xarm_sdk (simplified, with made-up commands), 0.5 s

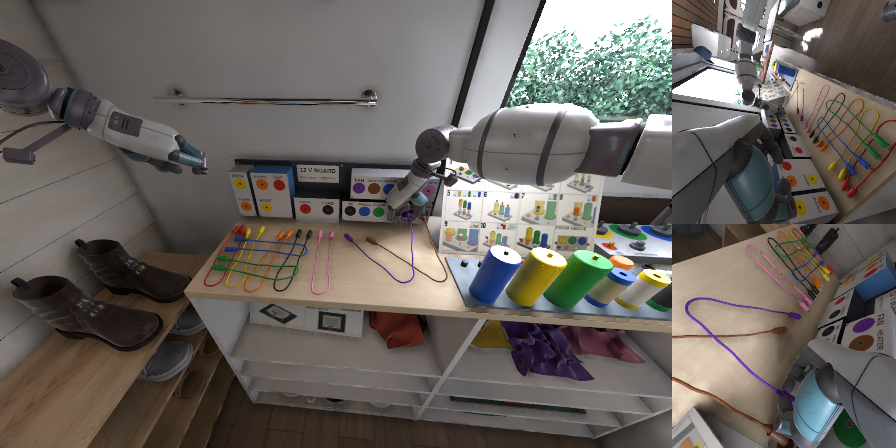R 858 -237 47, 19 -41 -89, 12 91 -40, 0, tips 25 44 133, 27 71 135, 9 56 79. L 756 336 254, 65 -6 -76, 8 100 0, 14, tips 24 -34 133, 26 -83 135, 9 -54 93. Base. Head 0 35. Camera 263 0 455, 81 0 -58, 0 -100 0
right.set_servo_cartesian([858.2, -236.5, 47.5, -156.1, 12.9, 178.0])
right.set_gripper_position(0)
right.move_thumb(25.2, 43.7, 133.2)
right.move_index(27.2, 71.5, 135.2)
right.move_middle(8.7, 55.9, 78.6)
left.set_servo_cartesian([756.4, 336.0, 254.4, -179.7, 40.4, 175.5])
left.set_gripper_position(98)
left.move_thumb(23.9, -34.3, 133.1)
left.move_index(25.8, -82.7, 135.2)
left.move_middle(8.7, -54.2, 92.6)
base.move(0.0, 0.0, 0.0)
head.move(-0.1, 35.5)

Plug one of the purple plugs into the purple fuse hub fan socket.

right.set_servo_cartesian([862.3, -235.6, 49.4, -156.1, 12.9, 178.0])
right.set_gripper_position(1)
right.move_thumb(26.7, 59.1, 125.8)
right.move_index(31.0, 53.5, 123.2)
right.move_middle(8.7, 55.9, 77.9)
left.set_servo_cartesian([756.4, 336.0, 254.3, -179.7, 40.4, 175.5])
left.set_gripper_position(99)
left.move_thumb(24.0, -34.4, 133.0)
left.move_middle(8.7, -54.1, 92.6)
base.move(-0.1, 0.1, 0.0)
